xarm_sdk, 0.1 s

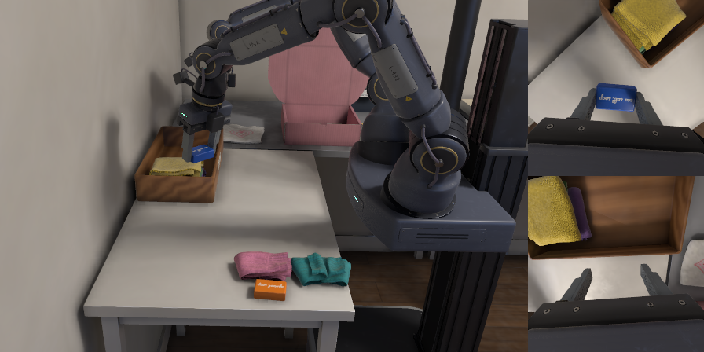R 533 -245 935, 0 12 -99, -1 -99 -12, 79. L 555 100 954, 17 -17 -97, -71 -70 -1, 59. Base. Camera 440 1113 1371, -3 -91 -42, -100 2 3
right.set_servo_cartesian([532.7, -245.2, 935.4, -173.0, -0.2, -0.5])
right.set_gripper_position(607)
left.set_servo_cartesian([554.7, 99.5, 954.2, -179.7, -13.7, -45.6])
left.set_gripper_position(459)
base.move(0.0, 0.0, 0.0)

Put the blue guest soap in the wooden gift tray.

right.set_servo_cartesian([507.7, -269.6, 940.6, -174.4, -0.5, -0.4])
right.set_gripper_position(638)
left.set_servo_cartesian([555.9, 60.2, 950.4, -180.1, -13.3, -40.0])
left.set_gripper_position(439)
